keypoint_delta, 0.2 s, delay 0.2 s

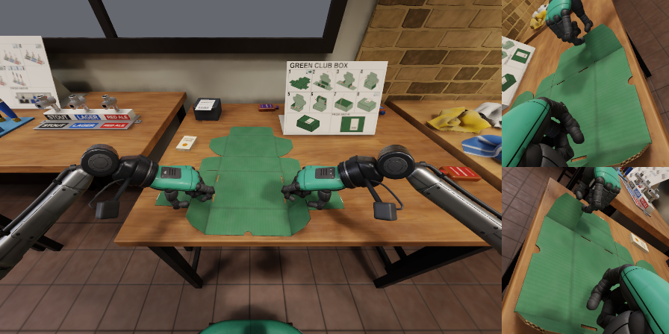R 130 382 249, -12 99 4, -94 -13 32, 18, tips 16 23 104, 17 70 108, 6 43 75, -10 40 66, -21 39 60. L -145 384 250, 11 99 4, -95 12 -29, 17, tips 16 -24 104, 17 -69 108, 6 -44 75, -10 -40 66, -22 -39 60. Base. Head 0 32. Camera 440, 0 70 71, 100 0 0

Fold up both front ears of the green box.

R439507500484500503496499499t503506499i500500500m500500500r500500500l500499500 L561505499517499504508497501t502496500i500500500m500500500r500500500l501500500 B500500500
